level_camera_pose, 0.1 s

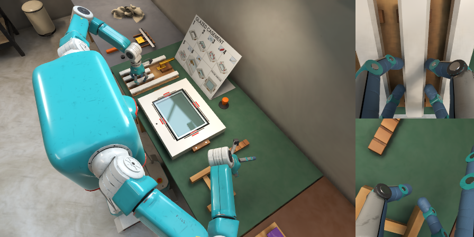R 244 848 290, 45 88 15, 28 2 -96, 16, tips 0 -14 123, 90 0 114, 0 15 123, -95 0 110. L -227 942 872, 1 100 0, 96 -1 -26, 44, tips 0 28 124, 29 0 123, 0 -29 124, -29 0 124. Base. Camera 967, 0 85 53, 100 -1 0
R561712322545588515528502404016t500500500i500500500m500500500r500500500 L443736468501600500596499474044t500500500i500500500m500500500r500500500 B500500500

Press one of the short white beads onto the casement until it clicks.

R561712322545588515528502404015i504500496 L443736468501600500596499474025t500476487i464500479m500536479r537500478
